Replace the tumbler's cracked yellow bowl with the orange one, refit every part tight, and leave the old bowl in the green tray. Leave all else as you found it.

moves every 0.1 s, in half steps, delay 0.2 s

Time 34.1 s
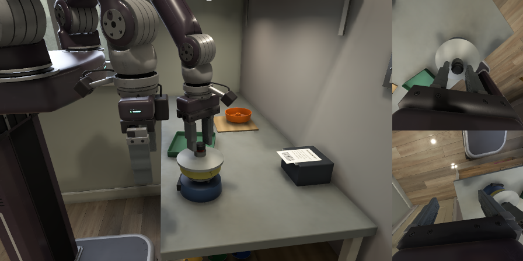C525 R480566347500600500494500600094e457443357 L503580391500600500420500440040e465475423

L499498503502600499500
L499498503502608499500
L498498501500610500500
L498498501500610500500
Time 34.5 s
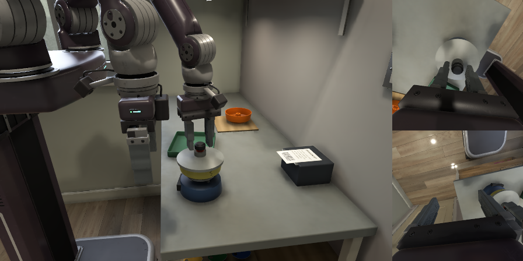C525 R480566347500600500494500600094e457443357 L503580391500600500402500480040e465475423

L498498501500610500500
L497498502501610502500
L497498502503610501500
L498498501500610500500
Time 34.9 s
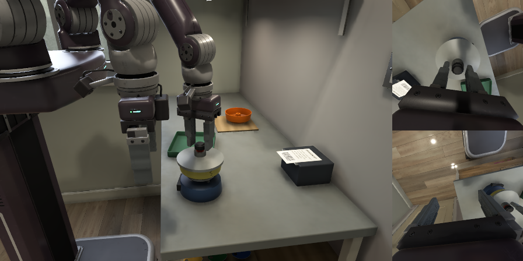C525 R480566347500600500494500600094e457443357 L503580391500600500426501567040e465475423

L498498501500610500500
L499498503500608500500
L498498501500608500500
L498498501502608499500
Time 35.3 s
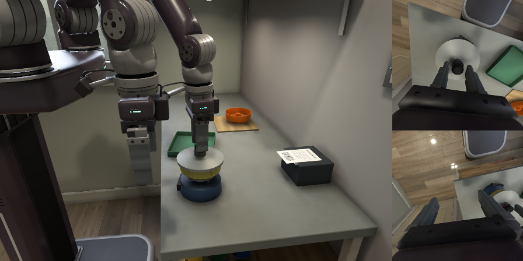C525 R480566347500600500494500600094e457443357 L503580391500600500501500600040e465475423

L498498501502610499500
L497498502500608500500
L497498502500610500500
L499498503502608499500
